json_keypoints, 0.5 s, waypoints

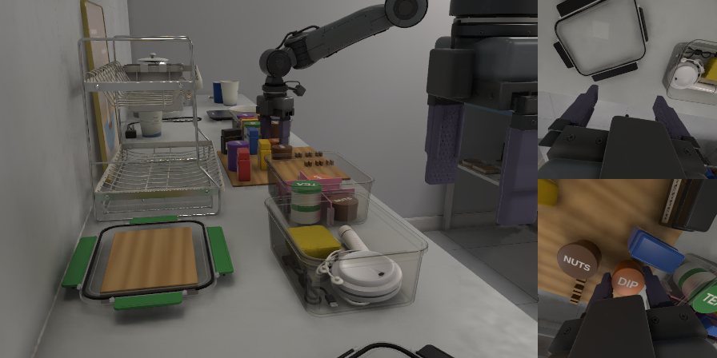R 382 -511 36, 0 -1 -100, 59 -80 1, 52. L 419 409 197, 0 0 -100, 0 -100 0, 94. Base. Camera 674 758 324, -20 -93 -29, -98 21 0
{"right": {"points": [381.7, -510.5, 156.2, 360.5, -482.5, 36.0, 403.0, -540.0, 36.4]}, "left": {"points": [418.8, 409.3, 317.1, 418.8, 352.3, 197.1, 418.8, 466.3, 197.1]}, "base": [0.0, 0.0, 0.000]}

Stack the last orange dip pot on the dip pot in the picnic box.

{"right": {"points": [382.6, -500.6, 229.0, 362.1, -473.6, 109.0, 402.7, -528.0, 109.0]}}
